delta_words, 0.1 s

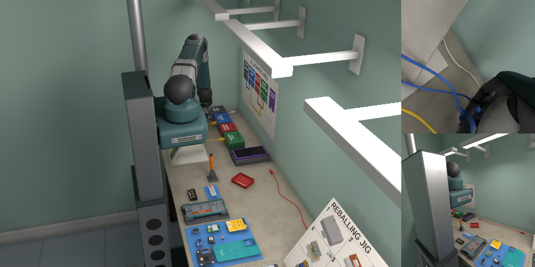R 19 1046 1879, 30 95 -2, -23 10 97, 4, tips 18 33 107, 19 60 107, 7 45 62. Base. Camera 1095, -1 52 85, 100 3 0

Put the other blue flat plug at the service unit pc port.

R left 5 down 16 away 2 tipaway 0 close 4t502517490i502485491m500501500 B500500500
